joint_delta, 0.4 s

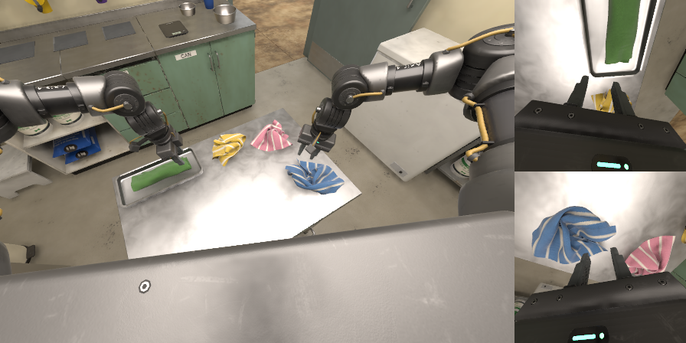R joints 94 38 -115 110 -60 -6 6, 490 -234 979, 6 10 -99, 43 89 11, 38. L joints 90 34 -108 100 -66 -5 72, 533 239 977, 8 -8 -99, 99 12 7, 42. Torso joints 858. Base. Head -7 60. Camera 116 3 1538, 49 -7 -87, -12 -99 1

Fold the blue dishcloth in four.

R494466482443499524356497 L493453511510500498484500 B500500500
